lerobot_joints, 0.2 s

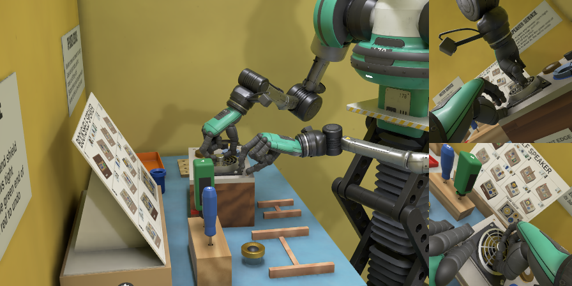R joints 1 26 -13 124 7 -84 32, 429 -219 150, 0 -1 -100, 99 -16 0, 8, tips 17 31 108, 18 64 108, 6 45 63, -10 42 56, -22 41 51. L joints 20 17 -75 104 -56 -52 81, 401 -135 153, 65 -29 -70, -64 28 -71, 9, tips 15 -35 124, 24 -59 125, 6 -60 126, -10 -40 66, -21 -39 60. Torso joints 372. Base. Camera 1107 857 593, -50 -81 -30, -85 53 -2
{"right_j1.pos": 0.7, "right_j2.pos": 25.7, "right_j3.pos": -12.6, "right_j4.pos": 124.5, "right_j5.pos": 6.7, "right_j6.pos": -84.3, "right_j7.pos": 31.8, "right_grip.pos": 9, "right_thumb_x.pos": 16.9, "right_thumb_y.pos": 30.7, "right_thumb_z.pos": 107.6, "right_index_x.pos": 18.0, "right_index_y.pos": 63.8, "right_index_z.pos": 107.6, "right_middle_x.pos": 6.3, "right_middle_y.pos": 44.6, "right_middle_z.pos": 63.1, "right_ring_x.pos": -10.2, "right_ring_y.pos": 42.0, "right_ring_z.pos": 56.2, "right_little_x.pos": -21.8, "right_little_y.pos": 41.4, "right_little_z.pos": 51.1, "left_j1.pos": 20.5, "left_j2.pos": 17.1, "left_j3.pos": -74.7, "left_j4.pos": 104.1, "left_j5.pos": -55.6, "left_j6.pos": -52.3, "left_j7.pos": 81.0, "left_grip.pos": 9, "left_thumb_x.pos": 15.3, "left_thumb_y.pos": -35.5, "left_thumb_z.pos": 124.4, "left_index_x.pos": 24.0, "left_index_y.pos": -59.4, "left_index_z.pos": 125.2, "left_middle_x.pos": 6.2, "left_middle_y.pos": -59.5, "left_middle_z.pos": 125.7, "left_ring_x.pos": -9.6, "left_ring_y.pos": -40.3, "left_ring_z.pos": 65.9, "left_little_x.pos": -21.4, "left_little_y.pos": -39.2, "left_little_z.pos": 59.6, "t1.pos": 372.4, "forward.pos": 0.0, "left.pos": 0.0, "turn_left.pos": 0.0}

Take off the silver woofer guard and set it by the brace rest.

{"right_j1.pos": 1.6, "right_j2.pos": 25.7, "right_j3.pos": -12.3, "right_j4.pos": 125.2, "right_j5.pos": 7.0, "right_j6.pos": -85.7, "right_j7.pos": 31.7, "right_grip.pos": 0, "right_thumb_x.pos": 21.9, "right_thumb_y.pos": 61.7, "right_thumb_z.pos": 84.6, "right_index_x.pos": 24.0, "right_index_y.pos": 35.8, "right_index_z.pos": 86.6, "right_middle_x.pos": 6.3, "right_middle_y.pos": 44.8, "right_middle_z.pos": 63.0, "right_ring_x.pos": -10.6, "right_ring_y.pos": 42.2, "right_ring_z.pos": 55.6, "right_little_x.pos": -21.3, "right_little_y.pos": 40.8, "right_little_z.pos": 51.1, "left_j1.pos": 20.4, "left_j2.pos": 17.0, "left_j3.pos": -74.8, "left_j4.pos": 103.6, "left_j5.pos": -55.6, "left_j6.pos": -52.2, "left_j7.pos": 81.1, "left_grip.pos": 21, "left_thumb_x.pos": 15.2, "left_thumb_y.pos": -23.8, "left_thumb_z.pos": 126.7, "left_index_x.pos": 24.0, "left_index_y.pos": -59.6, "left_index_z.pos": 125.3, "left_middle_x.pos": 6.2, "left_middle_y.pos": -59.7, "left_middle_z.pos": 125.8, "left_ring_x.pos": -9.6, "left_ring_y.pos": -40.3, "left_ring_z.pos": 66.0, "left_little_x.pos": -21.1, "left_little_y.pos": -38.6, "left_little_z.pos": 59.8, "t1.pos": 372.4, "forward.pos": -0.1, "left.pos": -0.2, "turn_left.pos": 0.0}
